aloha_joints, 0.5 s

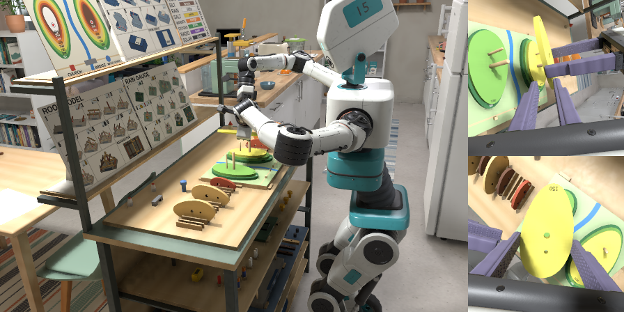R joints 112 26 -96 87 122 -73 35, 476 1 1051, 0 41 -91, 42 -83 -37, 88. L joints 112 67 -102 122 -52 41 -133, 429 78 1076, 22 -81 -55, -4 -57 82, 26. Torso joints 326. Base. Camera 8 1482 1574, 30 -88 -38, -95 -31 -4
[1.949, 1.164, -1.772, 2.121, -0.902, 0.714, -2.323, 0.20, 1.960, 0.447, -1.682, 1.524, 2.126, -1.280, 0.611, 0.69, 0.326, 0.000, 0.000, 0.000]

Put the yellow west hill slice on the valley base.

[2.069, 1.288, -1.799, 2.035, -1.037, 1.096, -2.410, 0.20, 1.901, 0.229, -1.613, 1.322, 1.996, -1.461, -0.367, 0.61, 0.326, 0.000, 0.000, 0.000]
